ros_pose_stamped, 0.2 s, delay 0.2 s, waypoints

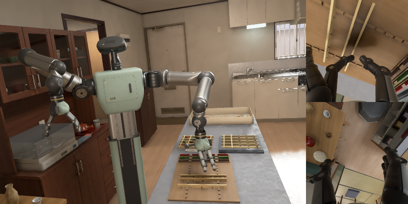R 445 -327 356, 0 0 -100, 0 100 0, 126, tips 0 -75 145, 23 74 147, 0 74 147, -23 74 147. L 545 344 77, 11 -1 -99, -99 13 -11, 12, tips 0 16 145, 23 -102 129, 0 -14 146, -23 -103 129. Base. Camera 1659 -128 687, -96 20 -20, 23 97 -11
right_pose: {position: {x: 0.4447, y: -0.3268, z: 0.3564}, orientation: {x: 0.000, y: -1.000, z: 0.000, w: 0.001}}
right_gripper: {position: 0.1261}
right_thumb: {thumb_x: 0.0000, thumb_y: -0.0753, thumb_z: 0.1451}
right_index: {index_x: 0.0230, index_y: 0.0736, index_z: 0.1467}
right_middle: {middle_x: 0.0000, middle_y: 0.0736, middle_z: 0.1467}
right_ring: {ring_x: -0.0230, ring_y: 0.0736, ring_z: 0.1467}
left_pose: {position: {x: 0.5446, y: 0.3436, z: 0.0771}, orientation: {x: -0.660, y: 0.749, z: -0.038, w: 0.037}}
left_gripper: {position: 0.0117}
left_thumb: {thumb_x: 0.0000, thumb_y: 0.0155, thumb_z: 0.1450}
left_index: {index_x: 0.0230, index_y: -0.1022, index_z: 0.1290}
left_middle: {middle_x: 0.0000, middle_y: -0.0139, middle_z: 0.1463}
left_ring: {ring_x: -0.0230, ring_y: -0.1027, ring_z: 0.1288}
base: {forward: 0.0000, left: 0.0000, turn_left: 0.000}

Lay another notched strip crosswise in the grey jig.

right_pose: {position: {x: 0.4449, y: -0.3270, z: 0.3563}, orientation: {x: 0.000, y: -1.000, z: -0.001, w: 0.001}}
left_pose: {position: {x: 0.6087, y: 0.2700, z: 0.0746}, orientation: {x: -0.558, y: 0.828, z: -0.048, w: 0.032}}
left_thumb: {thumb_x: 0.0000, thumb_y: 0.0152, thumb_z: 0.1453}
left_index: {index_x: 0.0230, index_y: -0.1023, index_z: 0.1292}
left_middle: {middle_x: 0.0000, middle_y: -0.0142, middle_z: 0.1465}
left_ring: {ring_x: -0.0230, ring_y: -0.1027, ring_z: 0.1287}
base: {forward: 0.0002, left: 0.0001, turn_left: -0.001}
